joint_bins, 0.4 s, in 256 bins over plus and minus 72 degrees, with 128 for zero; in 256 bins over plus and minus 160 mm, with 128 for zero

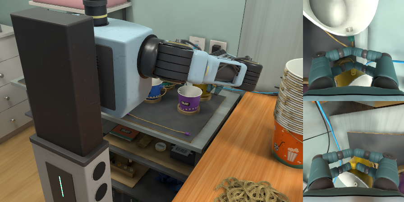R joints 68 36 -84 74 -124 52 50, 656 -188 71, 50 9 -86, -86 9 -50, 0, tips 19 -7 108, 19 7 108, -19 12 109, -19 -12 109. L joints 69 -8 -81 39 -142 64 52, 663 -16 78, 53 8 -84, 85 -10 52, 0, tips 19 3 109, 19 -7 112, -19 -6 109, -19 7 109. Torso joints 646. Base. Camera -574 -552 707, 75 44 -50, 51 -86 1

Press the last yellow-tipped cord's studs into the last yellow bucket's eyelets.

128 127 128 128 127 128 129 0 128 128 128 128 128 128 128 128 128 128 128 128 128 125 128 124 128 127 128 0 128 127 127 128 129 126 128 130 126 128 126 126 128 128 128 128
